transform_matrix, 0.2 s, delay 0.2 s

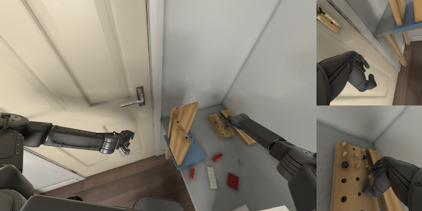R 626 -401 786, 0 0 -100, 94 -35 0, 10, tips 14 24 90, 15 55 92, 5 37 62, -8 33 55, -18 33 50. L 411 207 824, 1 0 -100, -97 24 -1, 10, tips 14 -24 90, 14 -56 92, 6 -36 63, -8 -33 56, -18 -33 50. Base. Camera 133 10 1457, 68 8 -73, 12 -99 0
right matrix: 0.350 0.937 0.003 0.626 0.937 -0.350 -0.004 -0.401 -0.003 0.005 -1.000 0.786; gripper: 0.010; thumb: 0.014 0.024 0.090; index: 0.015 0.055 0.092; middle: 0.005 0.037 0.062; ring: -0.008 0.033 0.055; little: -0.018 0.033 0.050
left matrix: -0.239 -0.971 0.010 0.411 -0.971 0.239 0.001 0.207 -0.003 -0.010 -1.000 0.824; gripper: 0.010; thumb: 0.014 -0.024 0.090; index: 0.014 -0.056 0.092; middle: 0.006 -0.036 0.063; ring: -0.008 -0.033 0.056; little: -0.018 -0.033 0.050
base: 0.000 0.000 0.000

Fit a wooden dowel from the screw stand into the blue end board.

right matrix: 0.351 0.936 0.004 0.626 0.936 -0.351 -0.005 -0.401 -0.003 0.006 -1.000 0.787; gripper: 0.003; thumb: 0.014 0.029 0.090; index: 0.015 0.050 0.092; middle: 0.005 0.037 0.063; little: -0.017 0.033 0.050
left matrix: -0.239 -0.971 0.010 0.411 -0.971 0.239 0.001 0.207 -0.003 -0.009 -1.000 0.824; gripper: 0.009; little: -0.017 -0.033 0.050
